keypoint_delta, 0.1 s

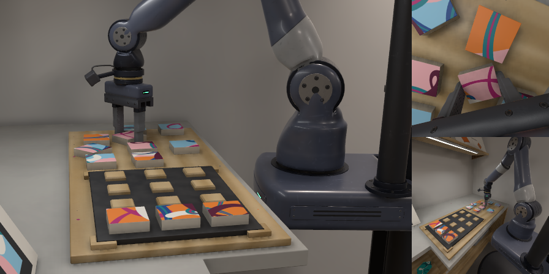R -165 312 1219, 0 100 0, -76 0 65, 54. Camera 338, 1 25 97, 100 -2 0

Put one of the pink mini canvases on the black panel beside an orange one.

R500494500493499507507499495
